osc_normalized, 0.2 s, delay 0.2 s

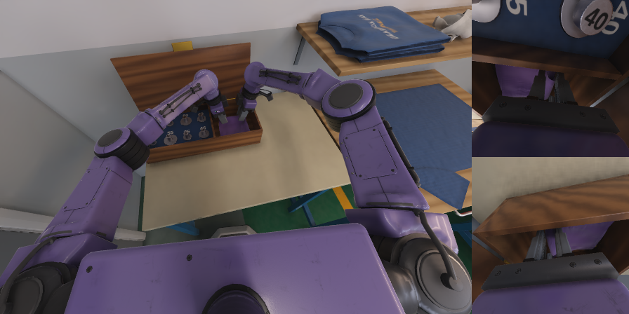R 653 -83 55, 3 25 -97, -99 -12 -7, 22. L 643 0 56, 9 -23 -97, 99 13 6, 22. Base. Head -6 60. Camera 117 -7 607, 49 -5 -87, -10 -100 0

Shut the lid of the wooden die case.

[0.002, -0.002, 0.085, 0.004, -0.023, -0.003, 0.53, 0.003, 0.001, 0.082, -0.002, -0.019, 0.002, 0.52, 0.000, 0.000, 0.000, 0.000, 0.000]
